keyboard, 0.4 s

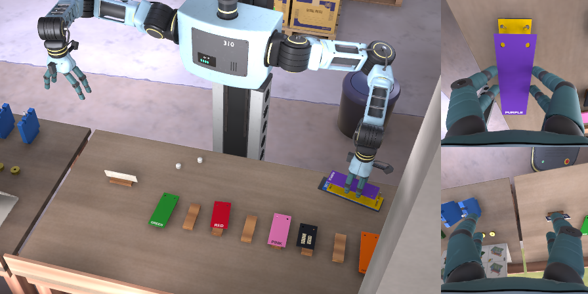R -486 1087 1326, 0 100 0, 92 0 -39, 112, tips 19 -66 131, 19 66 131, -19 66 131, -19 -66 131. L 440 1297 1100, 0 100 0, -47 0 -88, 51, tips 19 34 131, 19 -33 131, -19 -34 131, -19 34 131. Base. Camera 1352, 0 72 70, 100 0 0

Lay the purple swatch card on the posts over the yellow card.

L> d15 f3 s8 x15
